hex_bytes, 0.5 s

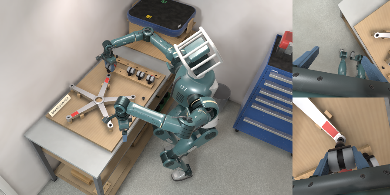R -218 1322 1414, 0 100 -1, -73 1 68, 52. L -70 1107 724, 0 100 0, -21 0 98, 110. Base. Camera 1476, 3 76 65, 100 -5 0

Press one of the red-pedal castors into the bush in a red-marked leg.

8197FD90D8008008009C5800800800800800800000800800800
